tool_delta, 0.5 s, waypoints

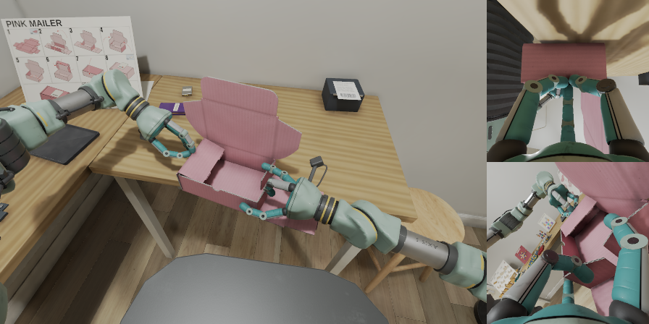R 29 449 340, -88 3 48, 11 98 14, 92, tips 0 27 99, 63 30 149, -55 33 148. L -148 464 455, 73 62 -30, 5 39 92, 5, tips 0 11 145, 6 -5 143, -11 -6 146. Base. Head 8 48. Camera 1339, 0 75 67, 100 0 0

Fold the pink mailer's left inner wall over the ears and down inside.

R500507500499500504505t500500499i502516497m503499500 L513507511500501500495t500498499i499502500m508504497 B500500500
